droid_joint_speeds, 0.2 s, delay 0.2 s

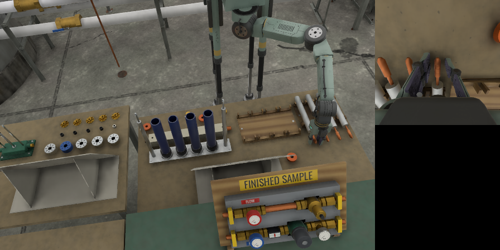R joints -57 95 110 74 -101 -73 -14, 793 233 711, 0 1 -100, -1 -100 -1, 34. Torso joints 618. Base. Camera 1564 -307 2007, -61 -5 -79, 10 99 -13

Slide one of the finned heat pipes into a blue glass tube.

[0.01, -0.01, 0.01, -0.01, 0.00, 0.01, 0.01, 0.72, 0.001, 0.000, 0.000, 0.00]
